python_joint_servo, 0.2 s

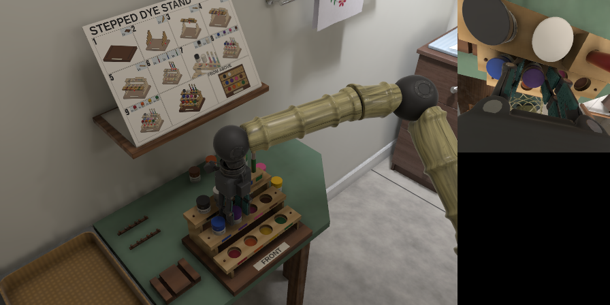R joints 134 35 59 97 -55 -85 -111, 732 -146 131, 0 0 -100, -33 -94 0, 44. Torso joints 321. Base. Camera 315 522 976, 42 -65 -63, -86 -51 -4
arm.servo_j([2.344, 0.611, 1.030, 1.687, -0.966, -1.480, -1.931])
arm.gripper.move(0.044)
torso.move(0.321)
base.move(0.000, 0.000, 0.000)

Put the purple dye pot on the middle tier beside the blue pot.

arm.gripper.move(0.050)
